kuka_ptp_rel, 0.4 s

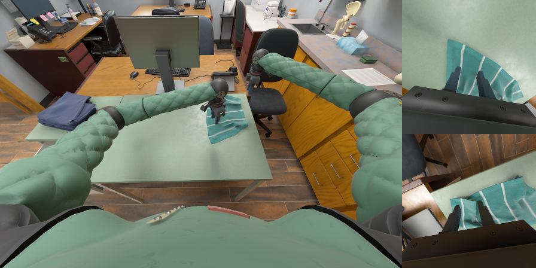R joints 72 45 -78 83 77 -87 -46, 893 -328 945, 0 0 -100, -99 12 0, 39. L joints 60 21 -76 107 63 -100 12, 655 -84 927, 0 0 -100, 93 37 0, 38. Torso joints 766. Base. Head 0 54. Camera 138 -4 1515, 57 0 -82, 0 -100 0

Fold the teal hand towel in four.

R: PTP_REL {A1 -0.30, A2 -2.20, A3 -0.12, A4 -3.05, A5 -0.86, A6 0.47, A7 1.90}
L: PTP_REL {A1 4.68, A2 -2.85, A3 -0.12, A4 -11.67, A5 2.52, A6 2.47, A7 -16.70}
